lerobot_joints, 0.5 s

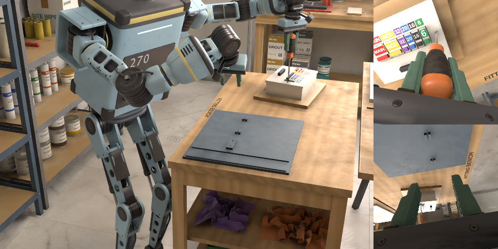R joints 92 12 -51 78 -85 102 126, 489 11 1102, -27 49 -83, -87 -48 0, 44. L joints 71 81 -33 102 -91 110 -2, 393 521 1089, 1 0 -100, -34 -94 0, 29. Torso joints 470. Base. Camera 1456 -1218 1678, -62 65 -43, 73 69 -1
{"right_j1.pos": 91.8, "right_j2.pos": 11.8, "right_j3.pos": -51.3, "right_j4.pos": 78.3, "right_j5.pos": -85.0, "right_j6.pos": 101.6, "right_j7.pos": 126.2, "right_grip.pos": 40, "left_j1.pos": 70.9, "left_j2.pos": 81.4, "left_j3.pos": -33.2, "left_j4.pos": 101.7, "left_j5.pos": -91.4, "left_j6.pos": 110.1, "left_j7.pos": -2.3, "left_grip.pos": 26, "t1.pos": 470.4, "forward.pos": 0.0, "left.pos": 0.0, "turn_left.pos": 0.0}

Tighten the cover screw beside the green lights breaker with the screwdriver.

{"right_j1.pos": 91.8, "right_j2.pos": 11.8, "right_j3.pos": -51.3, "right_j4.pos": 78.2, "right_j5.pos": -85.0, "right_j6.pos": 101.5, "right_j7.pos": 126.2, "right_grip.pos": 40, "left_j1.pos": 70.1, "left_j2.pos": 80.7, "left_j3.pos": -32.0, "left_j4.pos": 101.8, "left_j5.pos": -91.8, "left_j6.pos": 110.8, "left_j7.pos": 60.0, "left_grip.pos": 0, "t1.pos": 470.5, "forward.pos": 0.0, "left.pos": 0.0, "turn_left.pos": 0.0}
